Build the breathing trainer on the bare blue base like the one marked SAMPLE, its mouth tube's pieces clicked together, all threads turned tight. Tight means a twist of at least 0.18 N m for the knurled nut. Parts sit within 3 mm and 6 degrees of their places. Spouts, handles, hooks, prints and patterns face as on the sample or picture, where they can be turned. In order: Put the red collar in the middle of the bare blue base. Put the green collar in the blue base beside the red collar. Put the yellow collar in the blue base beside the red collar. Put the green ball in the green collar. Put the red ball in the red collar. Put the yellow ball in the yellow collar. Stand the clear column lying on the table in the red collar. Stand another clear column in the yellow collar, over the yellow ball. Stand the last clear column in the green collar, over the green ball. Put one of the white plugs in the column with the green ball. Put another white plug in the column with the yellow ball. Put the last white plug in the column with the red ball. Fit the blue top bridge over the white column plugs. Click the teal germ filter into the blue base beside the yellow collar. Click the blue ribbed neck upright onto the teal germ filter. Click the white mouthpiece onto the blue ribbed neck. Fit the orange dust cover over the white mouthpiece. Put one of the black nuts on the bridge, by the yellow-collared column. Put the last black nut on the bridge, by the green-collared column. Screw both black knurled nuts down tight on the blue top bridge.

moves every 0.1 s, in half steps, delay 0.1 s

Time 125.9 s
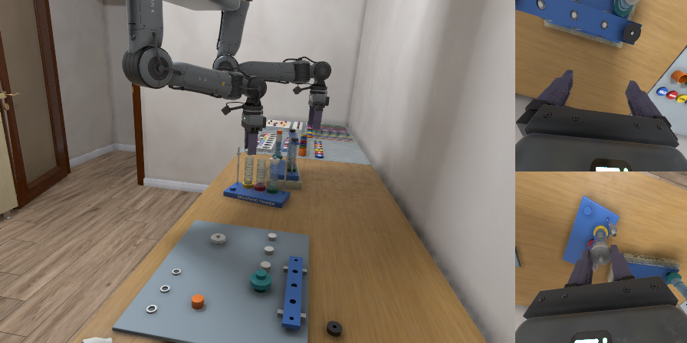C518 R499571516500600500472500596034e434504456 L562555572500600500498500600094e472503568

R500514500
R500512498
R498512498
R498512498
R498514498
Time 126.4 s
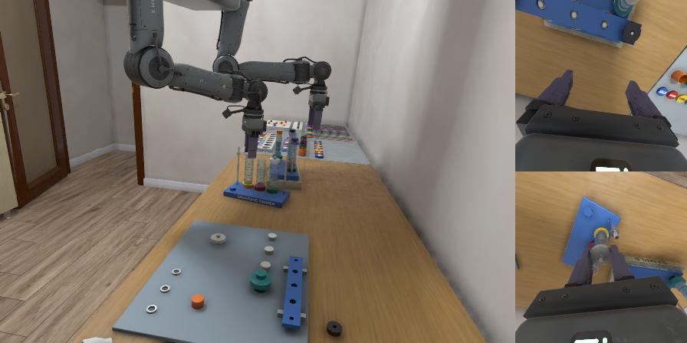C518 R500574516499600499472500596034e435504457 L562555572500600500498500600094e472503568

R496514498
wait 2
R498504500
R500502502500500500510
R500500502500500500509
hold
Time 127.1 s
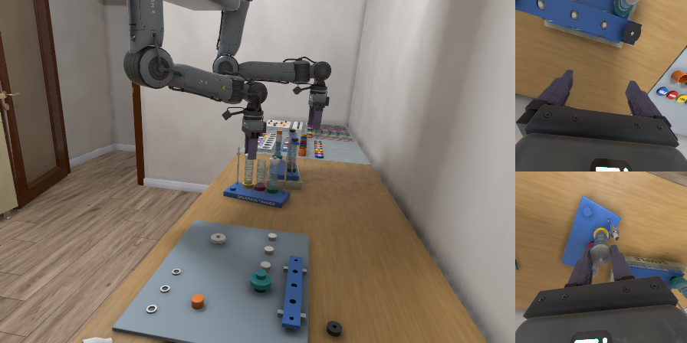C518 R500575516499600499472500596034e435504458 L562555572500600500498500600094e472503568

hold
hold
hold
R500496500
R500480498
R499462492500502500505
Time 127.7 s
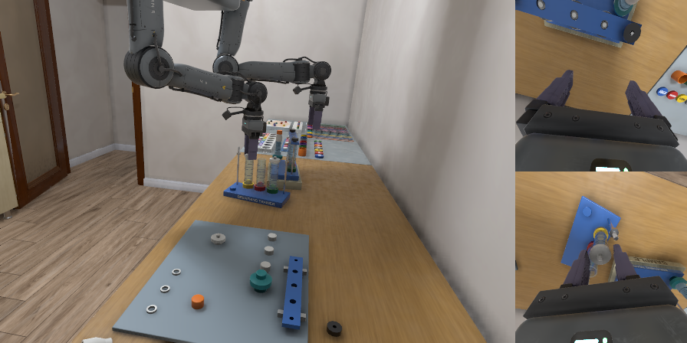C518 R500575516499600499472500596043e435504458 L562555572500600500498500600094e472503568

R494456467500508500500
R489458438500514500500
R486482414500518500500
R483508401500520500500
R479518399500520502500
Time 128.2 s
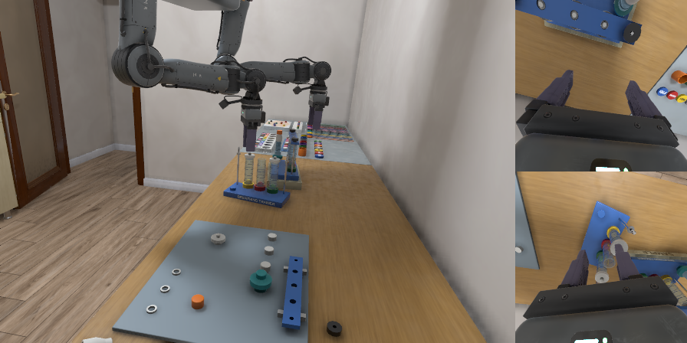C518 R498565503500600500482500598048e429503447 L562555572500600500498500600094e472503568

R481518399500520500500
R483520399500522500500
R483520397498522500500
R485518400498522498500
R483518397498522498500
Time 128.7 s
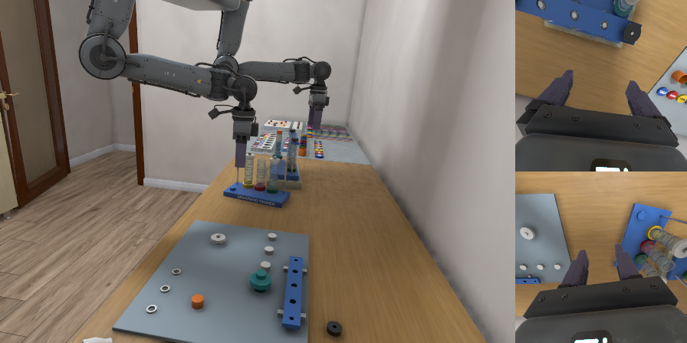C518 R492571472499600500504500600048e407499451 L562555572500600500498500600094e472503568

R481520399500520500500
R483520399500520500500
R485520398498522500500
R483520397498522500500
R483530401498520500500e542506555
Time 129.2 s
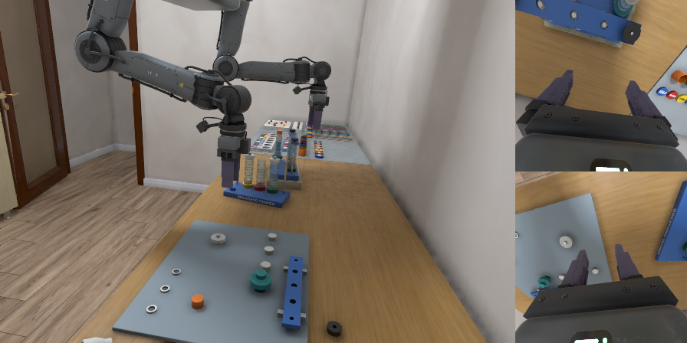C518 R488576446500600500522500597048e403497466 L562555572500600500498500600094e472503568

R486546412500518500500e556512541
R491564435500514500500e556514518
R493574455498510500500
R499564478498506500500
R501546492
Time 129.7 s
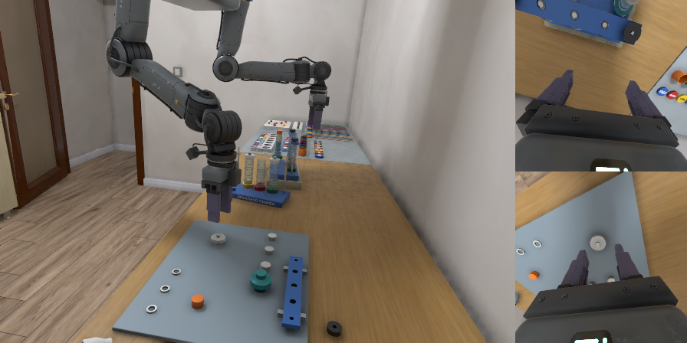C518 R483592425499600500537500593048e419500474 L562555572500600500498500600094e472503568

R502524498
hold
hold
hold
R500514500
